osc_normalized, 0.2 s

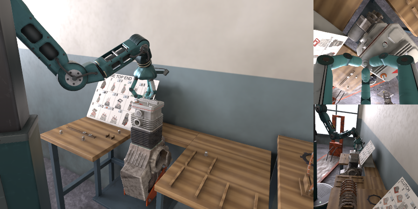R 217 -478 225, -1 0 -100, -77 64 0, 19, tips 0 -18 137, 15 9 137, -16 9 137. Base. Camera -592 -230 485, 89 -33 -32, -34 -94 4

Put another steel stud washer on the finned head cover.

[0.000, 0.000, 0.060, 0.000, 0.000, 0.000, 0.74, 0.000, 0.000, 0.000, 0.000, 0.000, 0.000, 0.000, 0.000, 0.000, 0.000, 0.000, 0.000]
